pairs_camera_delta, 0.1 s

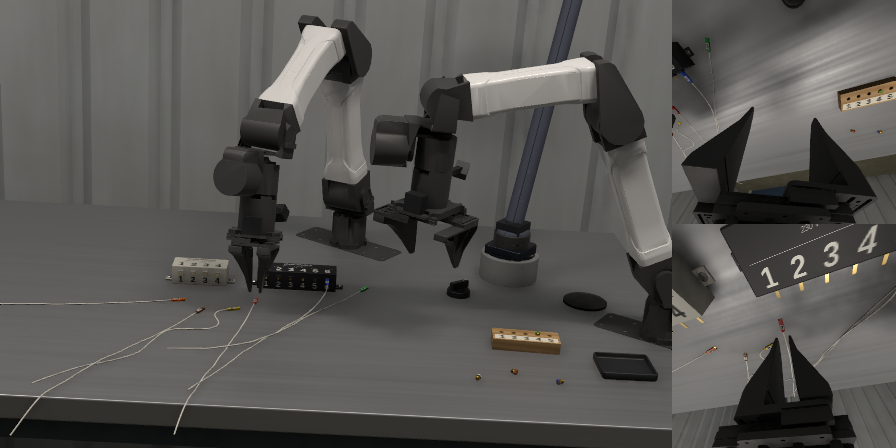R -127 97 1772, -8 100 5, 99 9 -8, 13. L 151 45 1713, -11 94 32, 82 27 -50, 75. Camera 699, 6 -95 -32

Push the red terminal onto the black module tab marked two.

R: position x=+0 y=+9 z=+4 rotation rx=+0.0 ry=+0.2 rz=+0.0 | L: position x=+0 y=+0 z=+0
